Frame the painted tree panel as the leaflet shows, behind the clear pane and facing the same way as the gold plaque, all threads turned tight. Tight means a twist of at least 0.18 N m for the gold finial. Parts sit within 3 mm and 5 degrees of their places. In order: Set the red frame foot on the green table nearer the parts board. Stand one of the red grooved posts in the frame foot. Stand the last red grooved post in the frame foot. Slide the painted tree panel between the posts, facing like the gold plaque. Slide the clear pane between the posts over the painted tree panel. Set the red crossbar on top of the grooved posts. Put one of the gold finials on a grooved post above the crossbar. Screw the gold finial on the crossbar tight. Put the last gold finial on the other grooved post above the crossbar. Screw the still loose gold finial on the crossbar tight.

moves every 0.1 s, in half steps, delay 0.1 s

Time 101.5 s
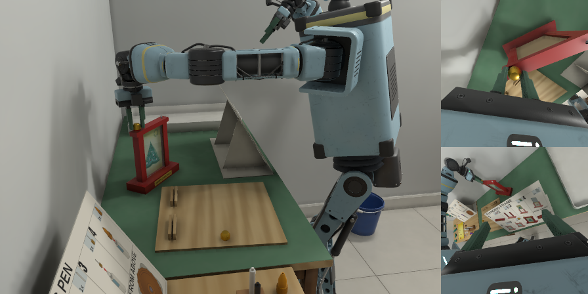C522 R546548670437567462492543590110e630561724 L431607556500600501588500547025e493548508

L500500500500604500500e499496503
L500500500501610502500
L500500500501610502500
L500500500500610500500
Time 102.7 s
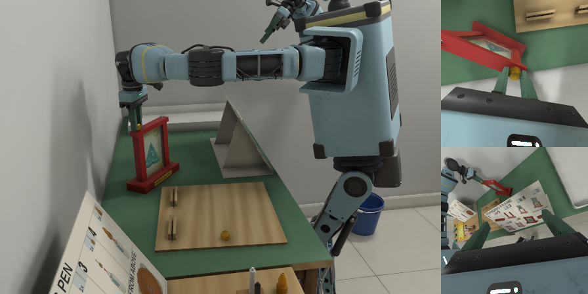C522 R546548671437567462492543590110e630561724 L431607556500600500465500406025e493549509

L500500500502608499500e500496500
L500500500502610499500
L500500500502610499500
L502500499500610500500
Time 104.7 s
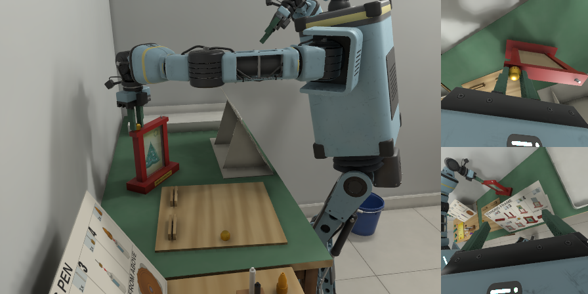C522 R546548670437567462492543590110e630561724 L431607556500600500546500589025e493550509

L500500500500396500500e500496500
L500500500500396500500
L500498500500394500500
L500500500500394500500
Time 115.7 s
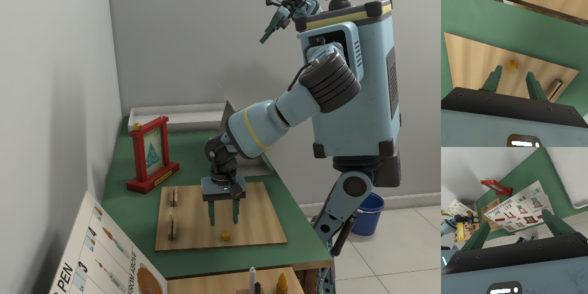C522 R546548670437567462492543590110e630561724 L503648475500600501401500486052e558546447

L505534509
L504542507500498500500
L501540504501498502500
L501536502
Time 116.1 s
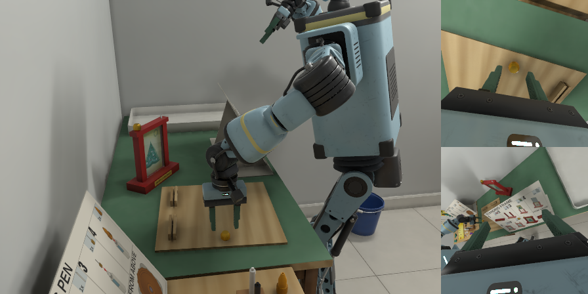C522 R546548670437567462491543590110e630561724 L504654476500600501401500485052e555548447

L502530499
L500516500
L500504500
hold
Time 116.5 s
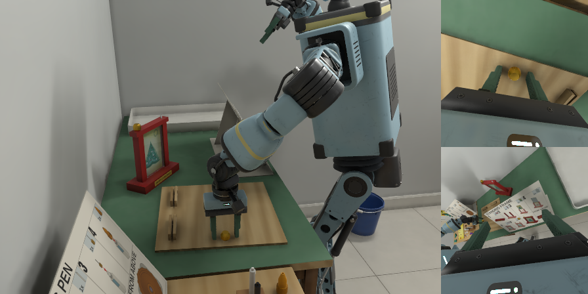C522 R546548670437567462492543590110e630561724 L504660477499600501401499484052e551549449

L500500500500500500460
L500500500500500500460
L500500500500500500460
L500500500500500500465
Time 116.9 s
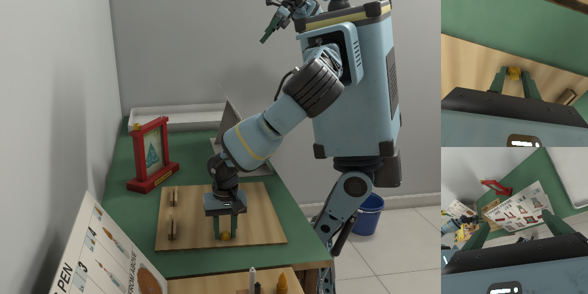C522 R546548670437567462492543590110e630561724 L504660477499600501401499484028e551549449

hold
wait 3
L501480502500498500500
L498458507500492500500
L488442523500480500500
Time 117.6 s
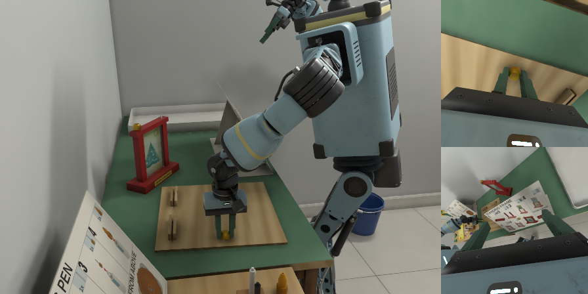C522 R546548670437568462492543590110e630561724 L504658477499600501401499483025e552549448

L476436543500470500500e511502496
L467436563499466498500e492510501
L461438575499466498500
L458440580500468500500
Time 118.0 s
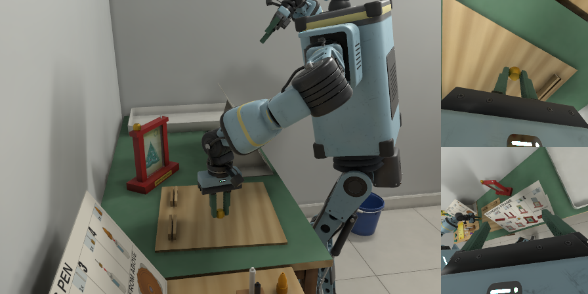C522 R546548670437567462491543590110e630561724 L499645485499600501407499464025e554549448

L457442583500468500500
L456444585500468500500
L456448585500468500500
L456448585500468500500
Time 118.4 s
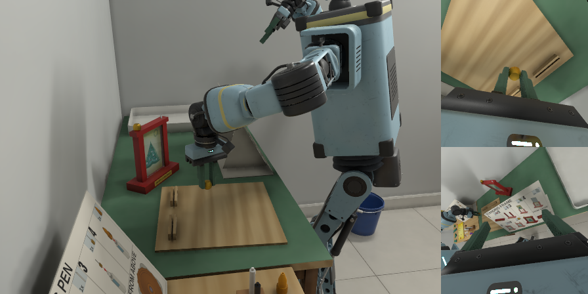C522 R546548670437568462492543590110e630561724 L490632503499600500418499442025e542550452

L456448585502470499500
L456450587502470499500
L456452587500470500500
L454452588500470500500
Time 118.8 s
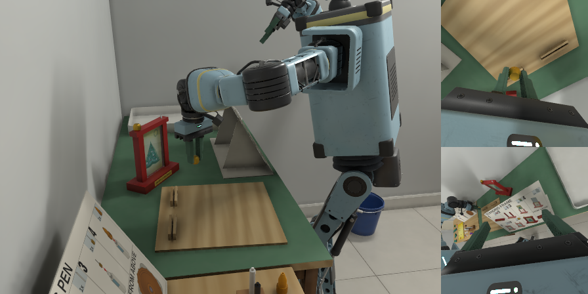C522 R546548670437568462492543590110e630561724 L480620522499600501434500425025e526550461

L454452588500470500500
L454454588500468500500e433484572
L454456588500468500500e436480577
L453454590501468502500e442482581
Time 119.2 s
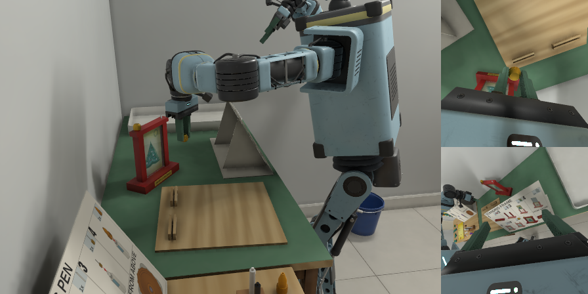C522 R546548670437568462492543590110e630561724 L471610541500600501454500411025e511548475

L453454590501468502500e449482583
L453458590500468500500e454482588
L455462590500468500500e460482592
L453464590501466502500e466482597
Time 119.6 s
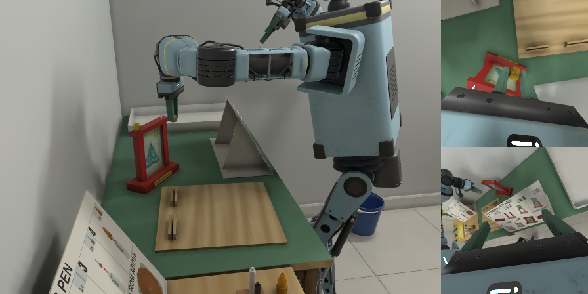C522 R546548670437568462492543590110e630561724 L460600561500600500477500403025e499544494

L453468590501464502500e473484599
L458478585501462502500e480488595
L462488573501464502500
L474506550500470500500
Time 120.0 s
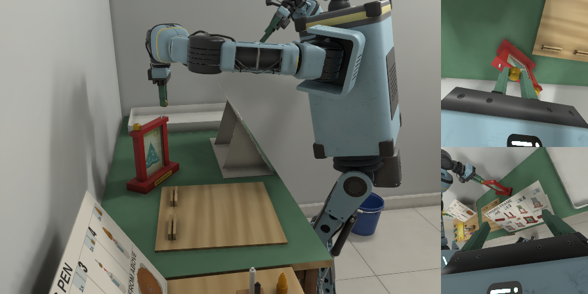C522 R546548671437568462492543590110e630561724 L450593581500600500504501400025e492541515

L486522528500476500500
L493534511501486502500
L498536501
L499524498
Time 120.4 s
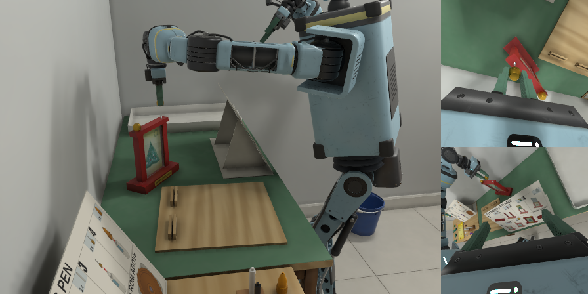C522 R546548671437567462492543590110e630561724 L447597588499600500522500402025e491543525

hold
hold
L500508500
L500518500
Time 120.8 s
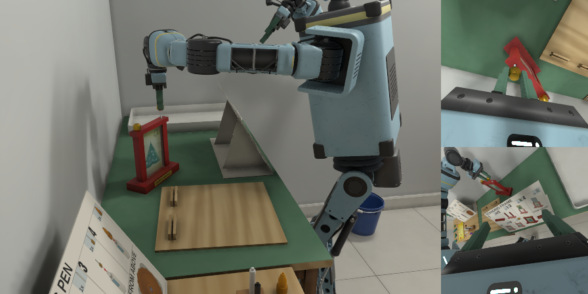C522 R546548670437567462492543590110e630561724 L446600588499600501522501402025e491544524

L502520499
L502516499501500497500
L500508500
L500502500500500500500
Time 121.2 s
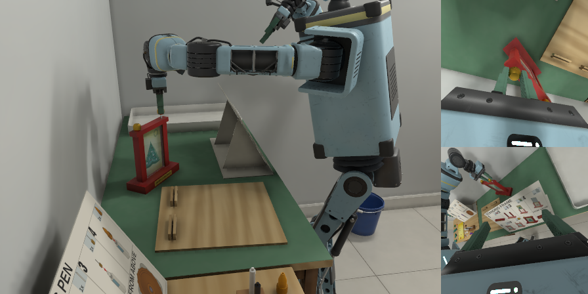C522 R546548670437567462492543590110e630561724 L447604588500600501522501402025e491546524

hold
L500500500
hold
L500504500
L500506500
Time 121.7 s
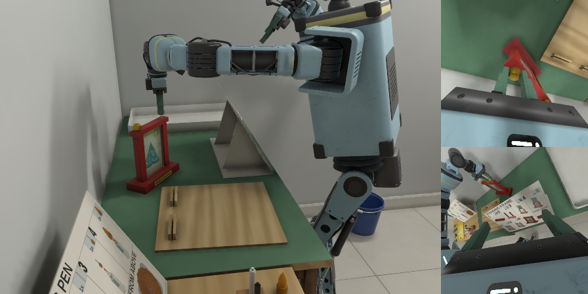C522 R546548670437567462492543590110e630561724 L447604588500600501522501402025e491546524

L498506501
L498506501
L500506500
L500506500
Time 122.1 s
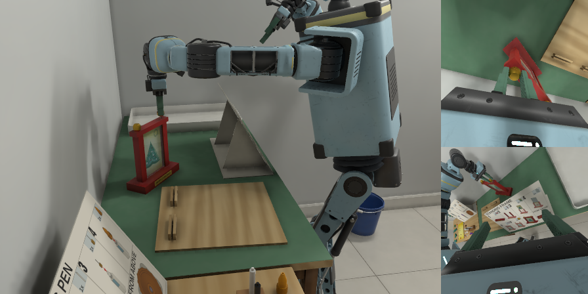C522 R546548670437567462492543590110e630561724 L446605588500600501522501402025e491547525

L500506500
L500508500
hold
L500500500
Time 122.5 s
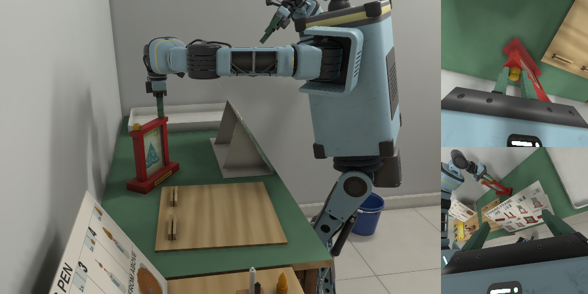C522 R546548670437567462492543590110e630561724 L447606588500600501522501402025e491548524

hold
hold
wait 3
L500500500500542500500
L500500500500584500500
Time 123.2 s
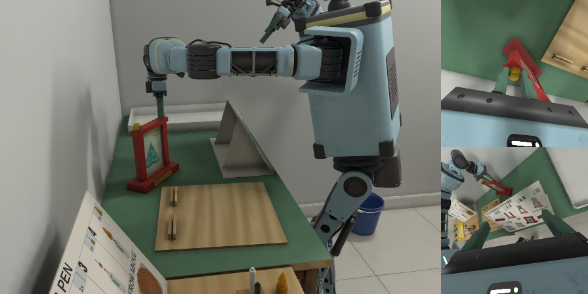C522 R546548670437567462492543590110e630561724 L447606588500600501518501402025e491548524

L500500500502600499500
L500500500502602499500e499498498
L500500500500600500500
L500500500501600502500
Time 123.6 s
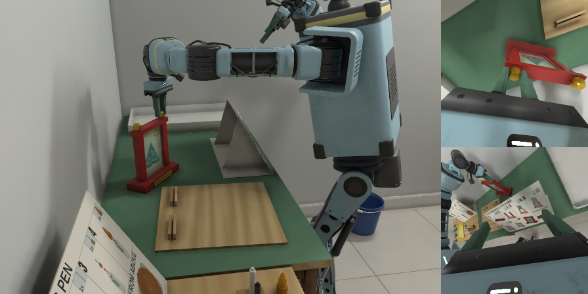C522 R546548670437567462492543590110e630561724 L446606588500600501446501416025e491548524

L500500500500600500500
L500500500500600500500e501498502
L500500500500600500500
L500500500500600500500
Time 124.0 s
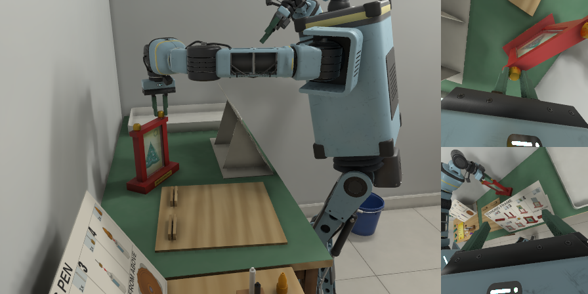C522 R546548670437567462491543590110e630561724 L446606588500600501403500476025e491549524

L500500500500600500500e500498500
L500500500500602500500
L500500500500600500500
L500500500501600502500
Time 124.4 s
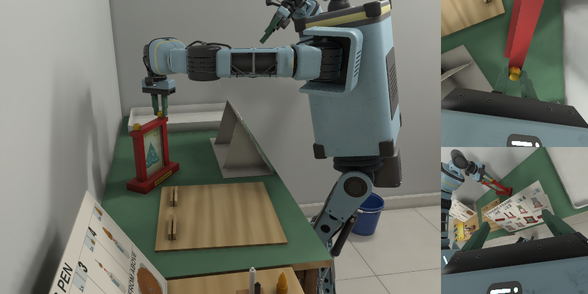C522 R546548670437567462492543590110e630561724 L446606588500600501413500550025e491549524

L500500500501600502500e501496497
L500500500500600500500
L500500500500602500500
L500500500501602502500
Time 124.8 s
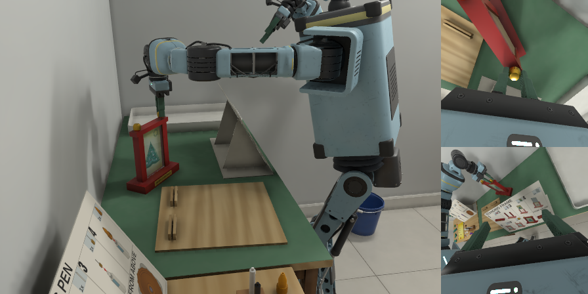C522 R546548670437567462492543590110e630561724 L447606588500600501471499596025e491549524

L500500500500600500500e499498498
L500500500500600500500
L500500500500602500500
L499500498502588499510
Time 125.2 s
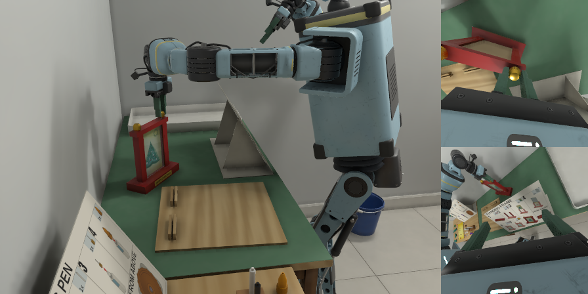C522 R546548671437567462492543590110e630561724 L447606588500600501546500589025e491549524

L499500498500512500500e501494502
L500500500500432500500
L499498503500396500500
L500504500499390498500
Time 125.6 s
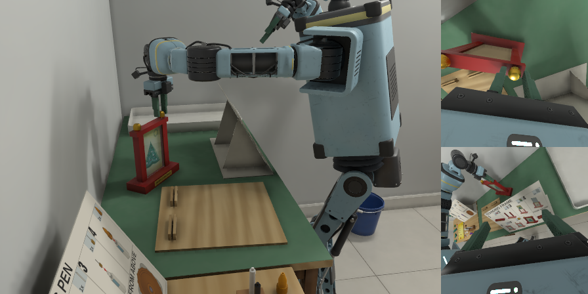C522 R546548670437567462491543590110e630561724 L446606588500600501538499593035e491549524

L500500500500390500500e500496500
L500500500500390500500
L500498500500390500500
L502502499499390498500e499498503
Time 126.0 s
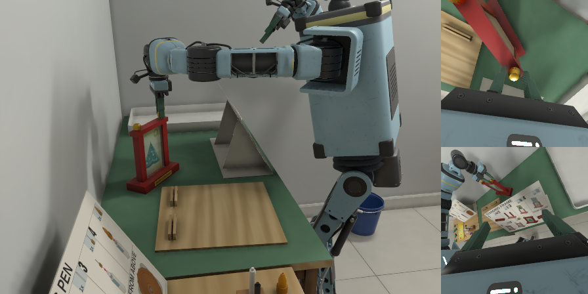C522 R546548670437567462492543590110e630561724 L446606588500600501457499590035e491549524

L500500500499392498500
L498498501498390501500
L500500500498390501500e498498501
L500500500500390500500
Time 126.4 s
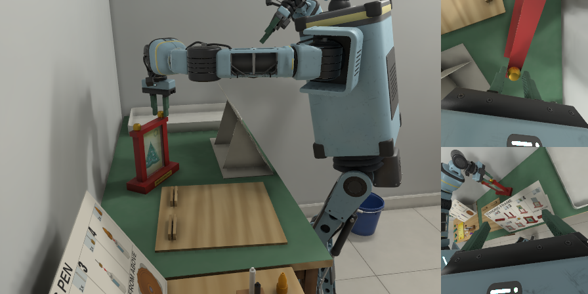C522 R546548670437567462492543590110e630561724 L446606588499600501404499529035e491549524

L500500500499390498500
L500498500499390498500e501494502
L500502500500390500500
L500500500500390500500
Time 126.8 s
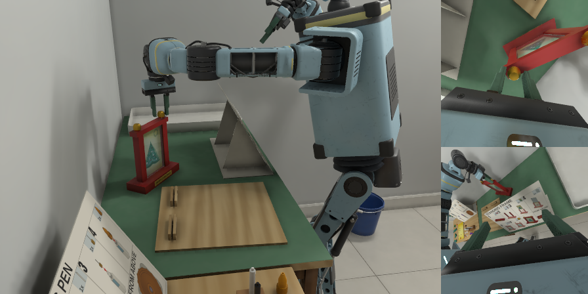C522 R546548670437567462492543590110e630561724 L446606588500600501414500449035e491549525

L500500500500390500500
L500500500500390500500e500494500
L502500499500390500500
L500498500500390500500
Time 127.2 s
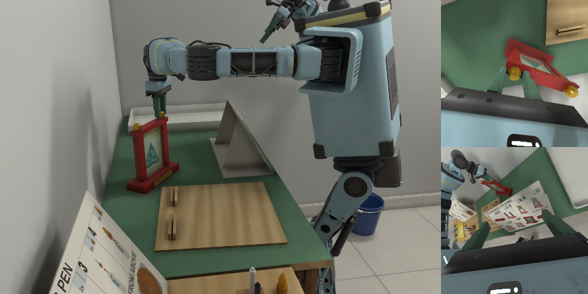C522 R546548670437567462492543590110e630561724 L446606588500600501480501402035e491549524

L500500500499390498500
L500500500499390498500e501496502
L500502500500390500500
L500500500500390500500
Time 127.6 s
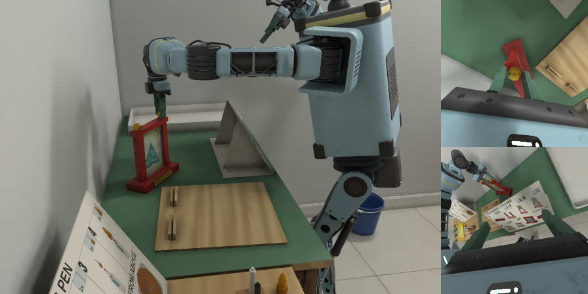C522 R546548670437567462492543590110e630561724 L446606588500600501560500420035e491548524

L500500500500390500500e500496500
L500500500500390500500
L500500500500392500500
L500502500500406500465
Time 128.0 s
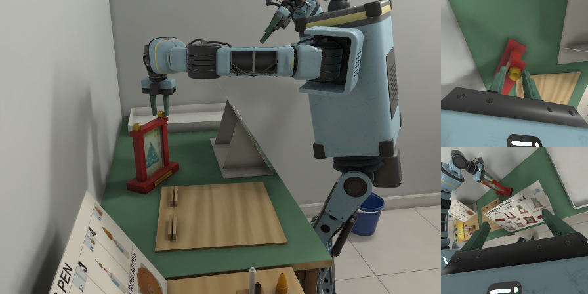C522 R546548670437567462492543590110e630561724 L447606588500600501599500490035e491548524

L498498501500482500500e501494502
L500498500500566500500
L500500500500604500500
L500500500500608500500
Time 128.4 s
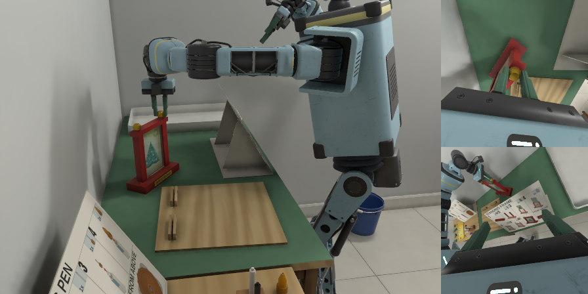C522 R546548670437567462492543590110e630561724 L446607588500600501599500484025e491548524

L500500500500610500500e500498500
L500500500500610500500
L500500500501610502500
L500500500501610502500e499498498
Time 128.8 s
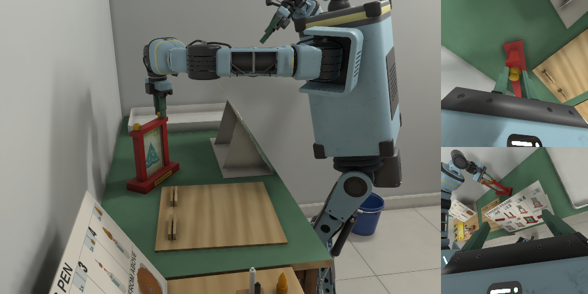C522 R546548671437567462492543590110e630561724 L446607588500600501555501417025e491548525

L500500500500610500500
L500500500500610500500
L500500500500610500500
L500500500500610500500e502496499
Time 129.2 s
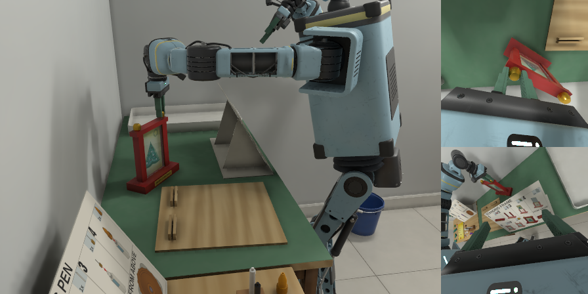C522 R546548670437567462492543590110e630561724 L446607588500600501475501403025e491549524

L500500500501610502500
L500500500501610502500
L499500498500610500500
L499500498500610500500e500496500
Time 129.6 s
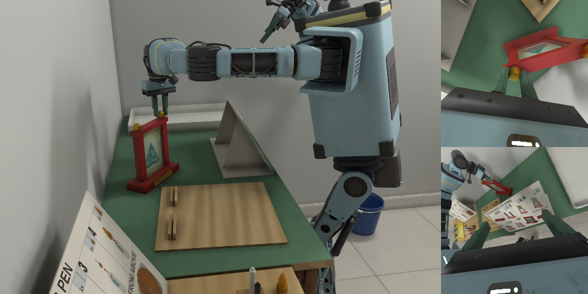C522 R546548670437567462492543590110e630561724 L447607588500600501412500453025e491549524

L500500500501610502500
L500500500501610502500
L498500501501610502500
L498500501501610502500e501496502
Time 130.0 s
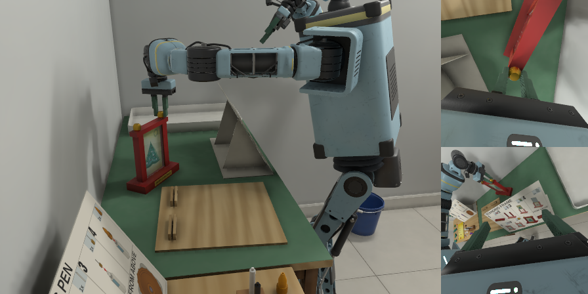C522 R546548670437567462492543590110e630561724 L447607588500600501406500534025e491549524

L500500500501610502500
L500500500501610502500
L500500500500610500500
L500500500500610500500e500498500
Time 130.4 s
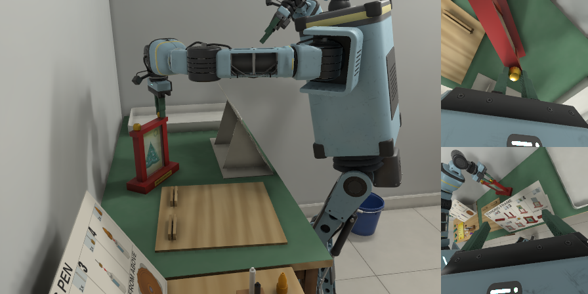C522 R546548670437567462492543590110e630561724 L447607588500600501461499592025e491549524

L500500500502610499500
L500500500502610499500
L500500500500610500500e500498500
L500500500501604502500
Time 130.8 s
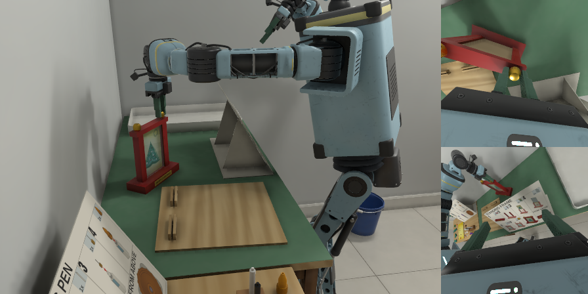C522 R546548670437567462492543590110e630561724 L447607588500600501543499590025e491550524

L500500500500564500500
L500498500500522500500
hold
hold
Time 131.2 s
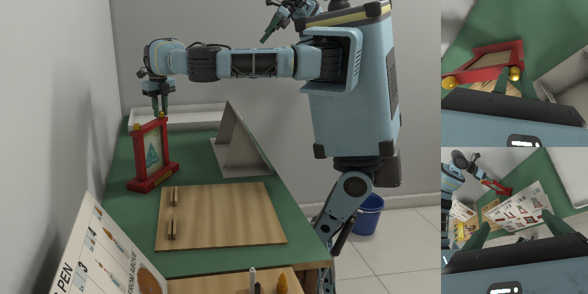C522 R546548670437567462492543590110e630561724 L447607588500600501574500567025e491550524

hold
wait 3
L500498500500454500510
L500498500500408500509
L500498500500392500500e500494500
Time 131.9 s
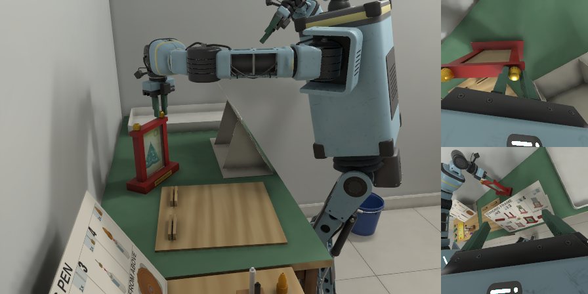C522 R546548670437567462492543590110e630561724 L446606588500600501556499583033e491550524

L500500500500390500500
L500500500500390500500
L500502500499390498500e500498500
L500500500499390498500
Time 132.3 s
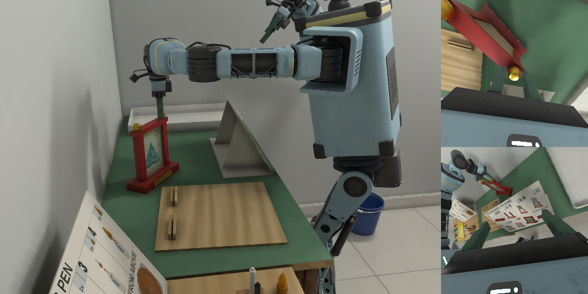C522 R546548670437567462492543590110e630561724 L447606588500600501477499597034e491549524

L500498500500390500500
L500500500500390500500
L500500500499390498500e501496502
L500502500497390499500
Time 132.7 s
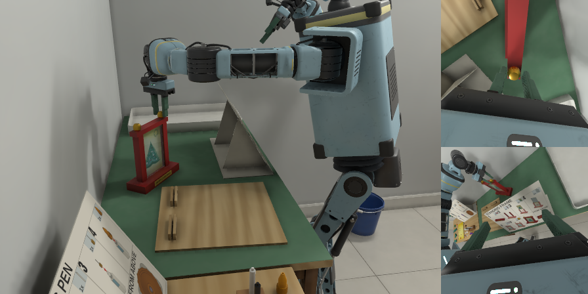C522 R546548670437567462492543590110e630561724 L446606588500600501412499548034e491550524

L500500500498390501500
L500502500500390500500e500498500
L500498500500390500500
L500498500500390500500
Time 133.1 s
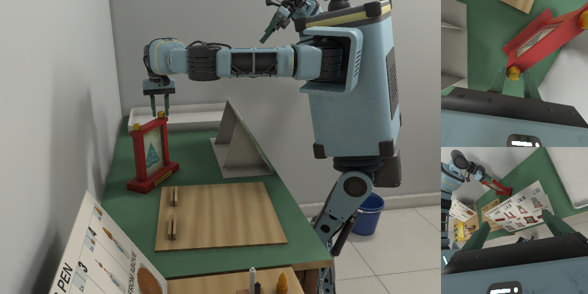C522 R546548670437567462492543590110e630561724 L446606588499600501405500468034e491549524

L500502500499390498500e500498500
L500500500499390498500
L500498500500390500500
L500498500500390500500
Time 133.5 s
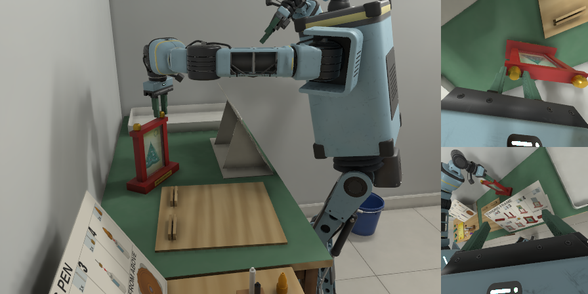C522 R546548671437567462492543590110e630561724 L446606588500600501460501408034e491548525

L500500500500390500500e500496500
L500502500500390500500
L500500500500390500500
L500500500500390500500e500496500
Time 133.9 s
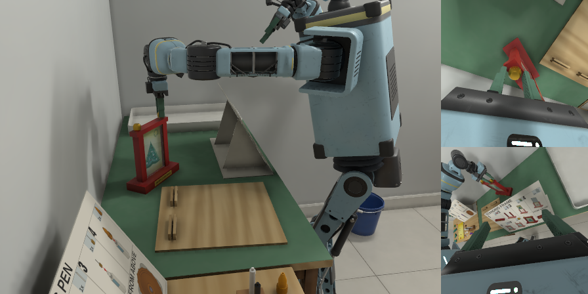C522 R546548670437567462492543590110e630561724 L446606588500600501541501409034e491548524

L500500500500390500500
L500498500500390500500
L500500500499390498500e500496500
L500500500500390500500
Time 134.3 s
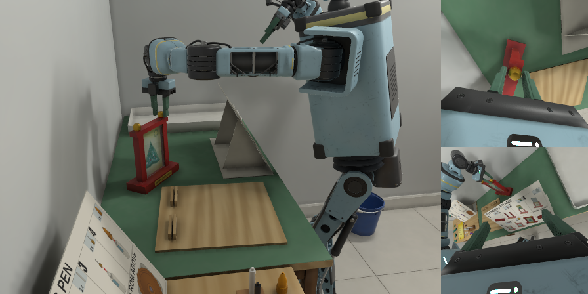C522 R546548670437567462492543590110e630561724 L446606588500600501595501469034e491548524

L500500500500406500466
L500500500500482500500
L500500500500564500500e501498502
L500502500500604500500
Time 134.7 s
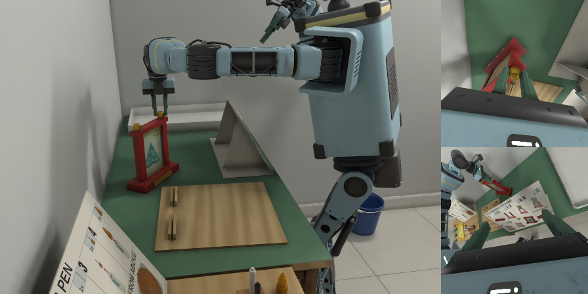C522 R546548670437567462492543590110e630561724 L447606588500600501600500505025e491548524

L500502500500612500500
L500502500500610500500e500500500
L500502500500610500500
L500502500500610500500
